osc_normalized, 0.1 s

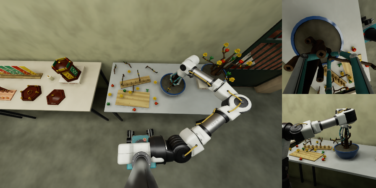R 583 -347 189, 2 17 -98, -50 85 14, 8, tips 0 -8 197, 11 6 197, -10 6 198. Base. Head -3 65. Camera 83 -11 1046, 42 -2 -91, -5 -100 0

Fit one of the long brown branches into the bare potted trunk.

[0.004, 0.002, 0.023, 0.000, 0.000, 0.000, 0.94, 0.000, -0.014, 0.007, 0.013, 0.009, 0.010, -0.014, 0.010, 0.008, 0.000, 0.000, 0.000, 0.000, 0.000]
